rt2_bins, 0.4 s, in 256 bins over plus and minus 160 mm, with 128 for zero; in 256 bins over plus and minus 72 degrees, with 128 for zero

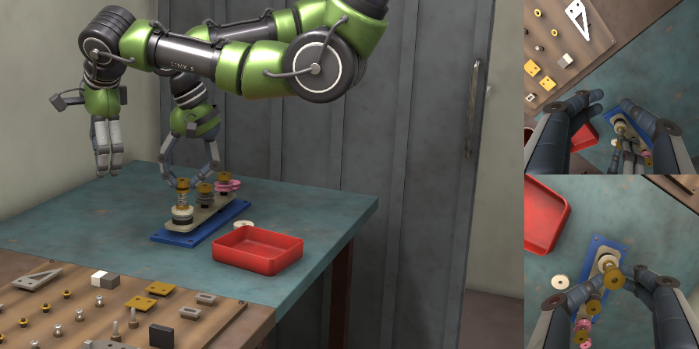R 564 60 112, 16 9 -98, 88 45 18, 18, tips 0 -16 143, 12 18 145, -12 19 146. L 640 203 170, 0 0 -100, 74 -67 0, 23, tips 0 20 145, 12 -19 146, -12 -19 146. Base. Camera -100 1277 560, 37 -88 -30, -92 -39 2

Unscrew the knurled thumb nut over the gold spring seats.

0 130 127 128 128 128 219 248 128 128 128 128 128 128 128 128 128 128 128 128 128 128 128 208 128 128 128 128 128 128 128 128 128 128 128 128
